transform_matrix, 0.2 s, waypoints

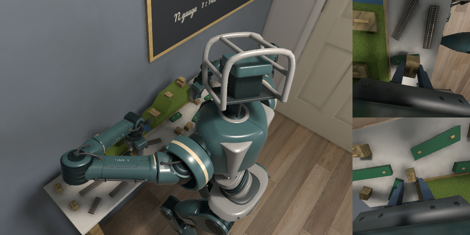R 377 -293 59, 20 0 -98, -3 100 -1, 39. L 335 185 69, 0 1 -100, -99 15 0, 31. Base. Camera -200 566 1034, 42 -51 -75, -74 -67 3
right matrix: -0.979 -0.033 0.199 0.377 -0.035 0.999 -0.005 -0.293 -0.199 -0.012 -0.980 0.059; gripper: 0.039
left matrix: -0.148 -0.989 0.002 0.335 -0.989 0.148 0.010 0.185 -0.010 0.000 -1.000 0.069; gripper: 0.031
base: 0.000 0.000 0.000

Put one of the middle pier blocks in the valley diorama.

right matrix: -0.980 -0.032 0.195 0.377 -0.033 0.999 -0.002 -0.293 -0.195 -0.009 -0.981 0.060
left matrix: -0.303 -0.953 0.005 0.347 -0.953 0.303 0.000 0.157 -0.002 -0.004 -1.000 0.069; gripper: 0.000
